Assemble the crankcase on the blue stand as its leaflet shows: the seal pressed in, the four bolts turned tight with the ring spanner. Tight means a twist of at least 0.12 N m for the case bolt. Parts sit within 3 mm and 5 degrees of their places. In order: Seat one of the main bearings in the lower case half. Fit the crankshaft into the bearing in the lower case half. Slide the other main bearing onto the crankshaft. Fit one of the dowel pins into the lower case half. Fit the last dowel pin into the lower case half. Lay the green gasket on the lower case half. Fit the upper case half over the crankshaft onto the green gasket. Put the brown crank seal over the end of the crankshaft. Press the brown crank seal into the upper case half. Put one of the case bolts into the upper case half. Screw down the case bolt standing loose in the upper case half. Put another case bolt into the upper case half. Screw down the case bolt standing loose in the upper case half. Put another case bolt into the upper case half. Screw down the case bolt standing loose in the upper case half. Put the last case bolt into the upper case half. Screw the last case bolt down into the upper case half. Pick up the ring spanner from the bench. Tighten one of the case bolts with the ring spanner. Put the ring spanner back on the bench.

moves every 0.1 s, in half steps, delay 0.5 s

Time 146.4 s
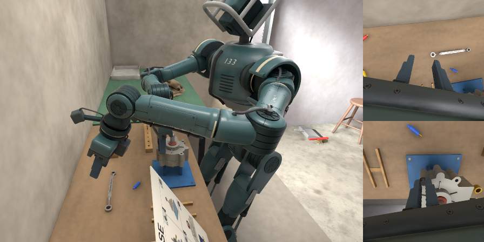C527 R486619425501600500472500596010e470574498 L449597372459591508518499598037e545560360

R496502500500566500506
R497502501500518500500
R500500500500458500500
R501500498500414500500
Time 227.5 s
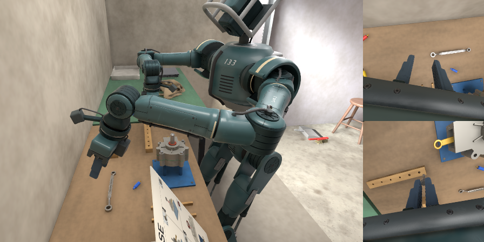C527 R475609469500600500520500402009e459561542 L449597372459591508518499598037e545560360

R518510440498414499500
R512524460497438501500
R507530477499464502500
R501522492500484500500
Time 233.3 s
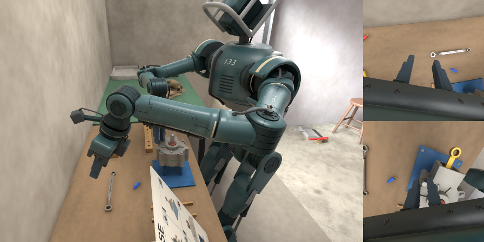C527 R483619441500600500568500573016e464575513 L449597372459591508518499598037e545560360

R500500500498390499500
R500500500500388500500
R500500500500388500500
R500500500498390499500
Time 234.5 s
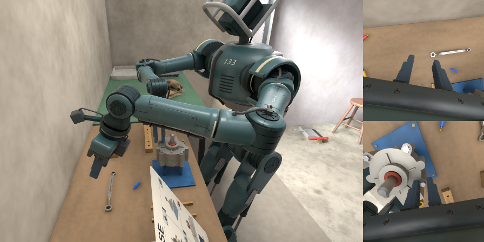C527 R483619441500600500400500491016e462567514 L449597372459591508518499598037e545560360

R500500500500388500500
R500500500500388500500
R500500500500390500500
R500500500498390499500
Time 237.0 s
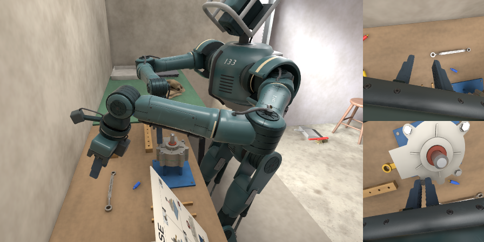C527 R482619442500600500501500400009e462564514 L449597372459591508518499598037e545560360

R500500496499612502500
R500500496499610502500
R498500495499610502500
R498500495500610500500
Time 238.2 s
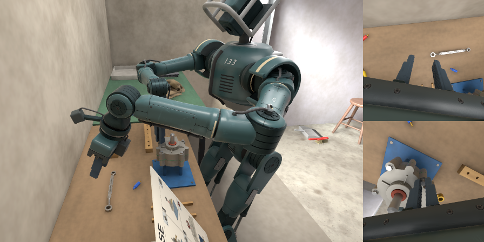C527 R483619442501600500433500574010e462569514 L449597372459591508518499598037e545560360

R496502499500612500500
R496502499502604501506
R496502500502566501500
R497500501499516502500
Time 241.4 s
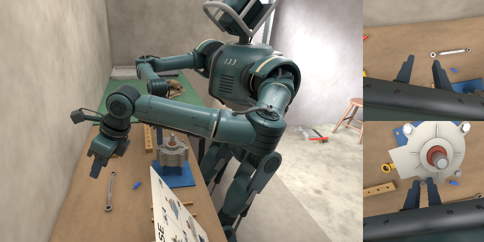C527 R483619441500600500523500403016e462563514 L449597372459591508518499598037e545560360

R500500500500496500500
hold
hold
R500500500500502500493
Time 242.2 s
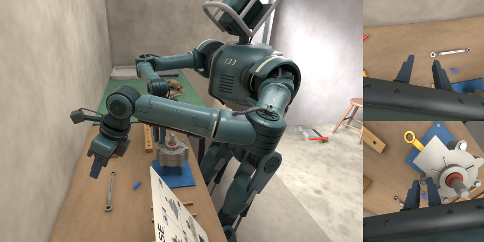C527 R482619441500600500591500458015e462562514 L449597372459591508518499598037e545560360

R500500500500610500500
R500500500500610500500
R500500500500610500500
R501500498500610500500
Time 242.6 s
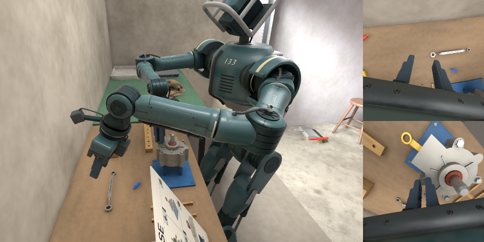C527 R483619441500600500584500445010e462562513 L449597372459591508518499598037e545560360

R501500498500612500500
R501500498500610500500
R501500496500610500500
R501500496500612500500
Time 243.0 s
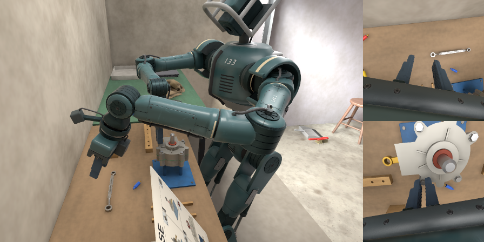C527 R482619442500600500521500402010e462563514 L449597372459591508518499598037e545560360

R500500496500612500500
R500500496500610500500
R500500496499610502500e503516499
R498500495499612502500
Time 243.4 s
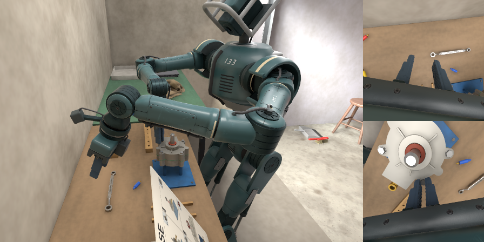C527 R482619442500600500444500417010e462564514 L449597372459591508518499598037e545560360

R498500495499612502500
R498500495499612502500
R496500494499612502500
R495500496499610502500
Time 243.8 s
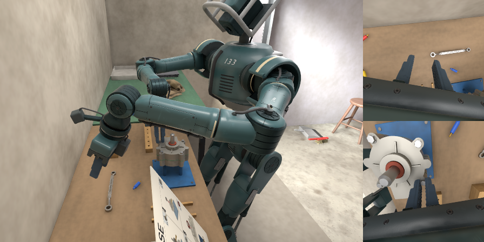C527 R483619442500600501402500482010e462566514 L449597372459591508518500598037e545560360

R495500496499612502500
R495500496499612502500
R494500498499612502500
R494502498499610502500
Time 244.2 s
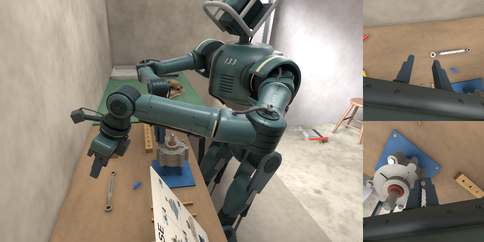C527 R483619442500600501419500559010e462569514 L449597372459591508518500598037e545560360

R494502498499610502500
R494502498501612503500
R496502500502604501506
R496500500500566500500
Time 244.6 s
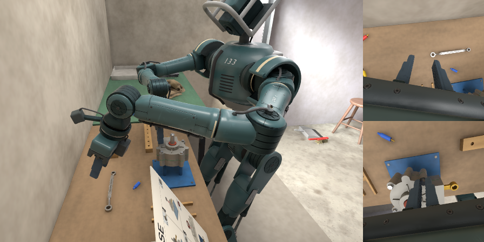C527 R483619442500600501487499599009e463571514 L449597372459591508518499598037e545560360

R496500500499518502500
R500500500499460502500
R500500500500414500500
R500500500500392500500
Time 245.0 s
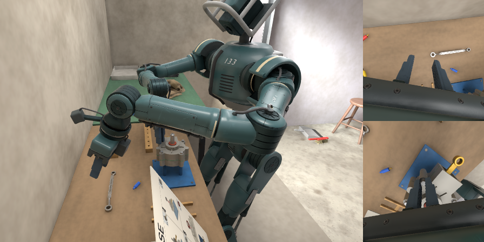C527 R483619441500600500562500579010e463574514 L449597372459591508518499598037e545560360

R500500500500390500500
R502500501498390499500
R500500500498388499500
R500500500500388500500
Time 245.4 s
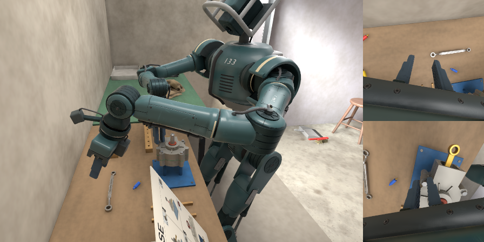C527 R483620441500600500575500567015e463574514 L449597372459591508518499598037e545560360

R500500500500388500500
R501500498500390500500
R500500500498390499500
R500500500498390499500
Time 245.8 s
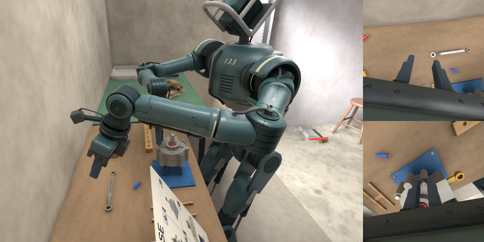C527 R483619442500600500505500600015e463571514 L449597372459591508518499598037e545560360

R500500500498390499500
R500500500500388500500
R500500500500388500500
R500500500500390500500
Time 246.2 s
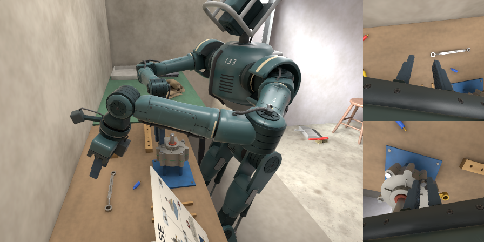C527 R483620442500600500431500573015e462569514 L449597372459591508518499598037e545560360

R500500500498390499500
R500500500498390499500
R500500500500388500500
R500500500500390500500
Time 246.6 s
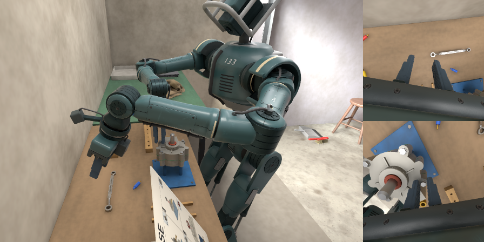C527 R483620442500600500400500501015e462567514 L449597372459591508518499598037e545560360

R500500500500390500500
R500500500498390499500
R500500500498388499500
R500500500500388500500
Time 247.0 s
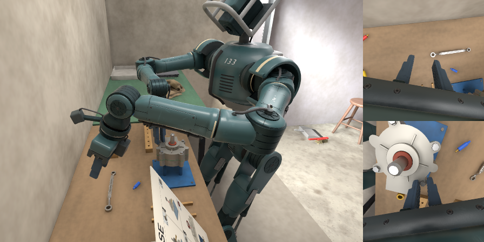C527 R483620442500600500430500429015e462565514 L449597372459591508518499598037e545560360

R500500500500388500500
R500500500500390500500
R498500499500398500500
R500500500500434500500
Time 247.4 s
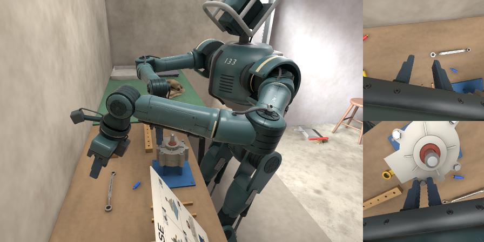C527 R483620441500600500503500400015e462564514 L449597372459591508518499598037e545560360

hold
hold
hold
R500498500500500500493
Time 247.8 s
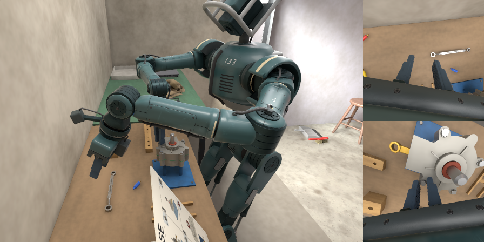C527 R483620442500600500574500433015e462562514 L449597372459591508518499598037e545560360

R500500500500508500500
R500500500500546500500
R500500500500586500500
R500500500500606500500
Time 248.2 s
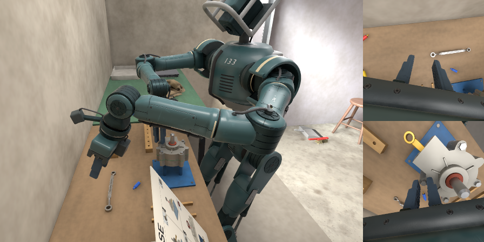C527 R483620442500600500590500457015e462562514 L449597372459591508518499598037e545560360

R500500500500610500500
R500500500500612500500
R500500500502612501500
R501500498502610501500
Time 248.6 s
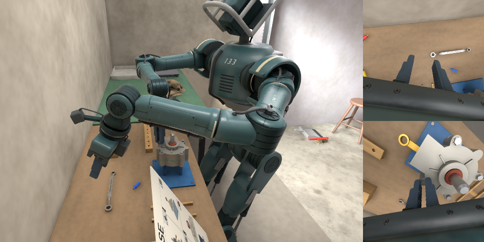C527 R483620441500600500579500439010e462562514 L449597372459591508518499598037e545560360

R501500498500610500500
R501500498498610499500
R499500497500610500500
R499500497500612500500
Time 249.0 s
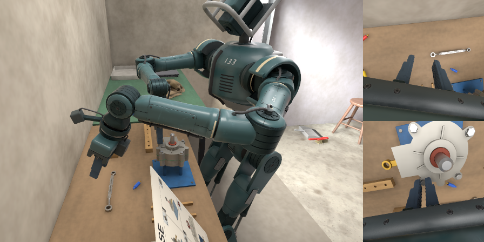C527 R483620442500600500511500401009e462563514 L449597372459591508518499598037e545560360

R500500496500612500500
R500500496500610500500
R500500496499610502500e502518501
R498500495499612502500
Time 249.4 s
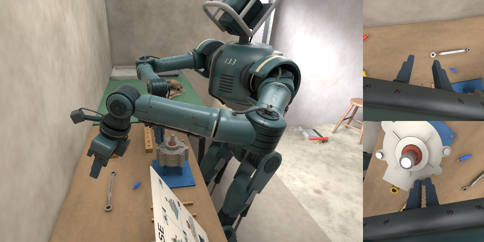C527 R483620442500600500436500423010e462564514 L449597372459591508518499598037e545560360

R497500497499612502500
R497500497499610502500
R497500497499610502500
R497500497500612500500
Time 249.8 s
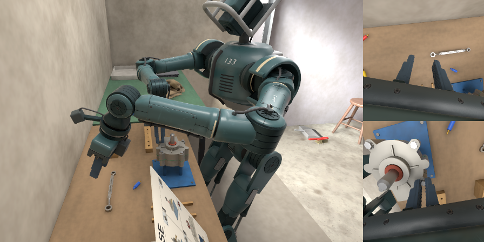C527 R483620442501600501400501492010e462566514 L449597372459591508518500598037e545560360

R497500497500612500500
R495500496499612502500
R494500498499610502500
R494502498501610503500
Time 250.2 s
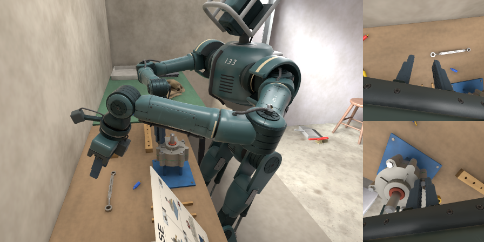C527 R483620442500600501425500566009e462569514 L449597372459591508518499598037e545560360

R496502499501612503500
R496502499501612503500
R496500499500604500506
R496500500500566500500
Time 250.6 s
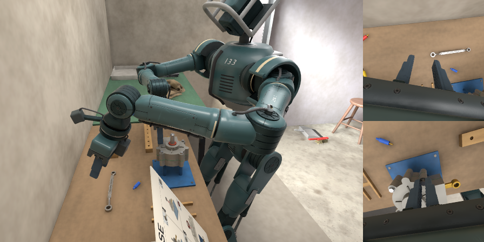C527 R483620442501600500497500600010e463571514 L449597372459591508518499598037e545560360

R496500500500518500500
R500502500500460500500
R500500500500414500500
R500500500498392499500
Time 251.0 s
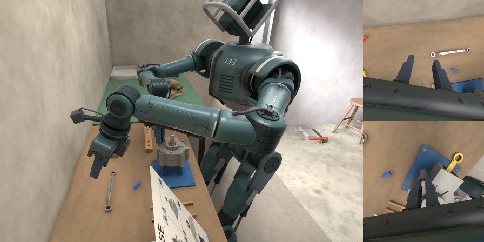C527 R483620441500600500569500572010e463574513 L449597372459591508518499598037e545560360

R500500500498390499500
R500500500498390499500
R500500500499388502500
R500500500499388502500
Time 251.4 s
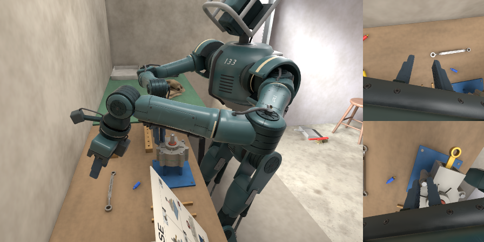C527 R483620441500600500568500573016e463574514 L449597372459591508518499598037e545560360

R501500498498390499500
R500500500499390497500
R500500500500390500500
R500500500500388500500
